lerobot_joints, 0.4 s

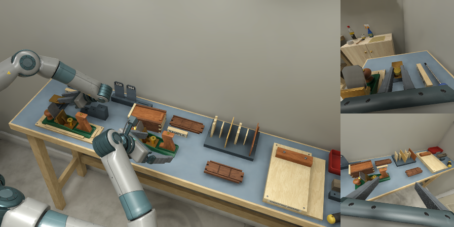R joints 57 66 -27 138 -123 104 61, 566 -415 235, 72 -15 -67, -21 -98 0, 128. L joints 101 -5 -141 64 -74 111 159, 638 207 56, -24 86 -45, 96 27 1, 24. Torso joints 671. Base. Camera -42 -871 1200, 58 38 -72, 59 -81 4
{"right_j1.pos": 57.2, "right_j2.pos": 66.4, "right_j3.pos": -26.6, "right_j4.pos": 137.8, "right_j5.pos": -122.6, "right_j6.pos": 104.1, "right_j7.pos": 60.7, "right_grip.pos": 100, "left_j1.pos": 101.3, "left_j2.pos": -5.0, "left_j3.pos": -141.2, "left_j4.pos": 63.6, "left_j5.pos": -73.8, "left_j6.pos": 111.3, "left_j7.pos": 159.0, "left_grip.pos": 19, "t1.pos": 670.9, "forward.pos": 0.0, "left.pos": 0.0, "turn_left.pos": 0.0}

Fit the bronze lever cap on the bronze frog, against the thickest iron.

{"right_j1.pos": 57.2, "right_j2.pos": 66.4, "right_j3.pos": -26.6, "right_j4.pos": 137.8, "right_j5.pos": -122.6, "right_j6.pos": 104.1, "right_j7.pos": 60.8, "right_grip.pos": 100, "left_j1.pos": 117.0, "left_j2.pos": 5.5, "left_j3.pos": -132.6, "left_j4.pos": 84.8, "left_j5.pos": -66.9, "left_j6.pos": 107.6, "left_j7.pos": 166.0, "left_grip.pos": 0, "t1.pos": 671.1, "forward.pos": 0.0, "left.pos": -0.2, "turn_left.pos": 0.0}
